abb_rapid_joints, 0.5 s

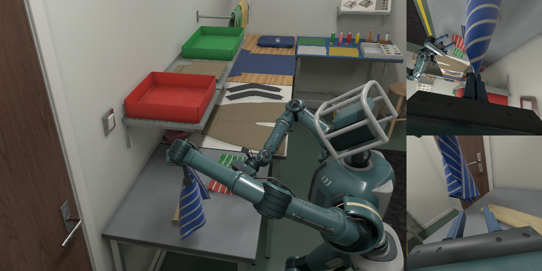R joints 104 55 -123 126 -31 -23 -58, 488 -68 151, 65 73 -19, 75 -66 -1, 40. L joints 128 25 -124 53 -14 74 119, 594 101 353, 14 -72 -68, 98 18 1, 2. Torso joints 295. Base. Camera 261 1128 1095, 22 -83 -51, -97 -24 -3
T_ROB_R: MoveAbsJ [104.2,55.1,-123.2,126.0,-31.4,-23.2,-58.2], vmax, fine, tool0;
T_ROB_R: g_MoveTo 40.3;
T_ROB_L: MoveAbsJ [127.9,24.5,-123.9,53.4,-13.6,73.6,118.8], vmax, fine, tool0;
T_ROB_L: g_MoveTo 1.9;
Set_torso [294.6];
Set_base [0.0,0.0,0.0];

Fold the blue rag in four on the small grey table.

T_ROB_R: MoveAbsJ [109.1,47.7,-127.2,130.0,-18.7,-37.6,-62.6], vmax, fine, tool0;
T_ROB_L: MoveAbsJ [127.9,24.6,-123.9,53.5,-13.6,73.5,118.9], vmax, fine, tool0;
T_ROB_L: g_MoveTo 0.0;
Set_base [0.1,-0.2,0.0];
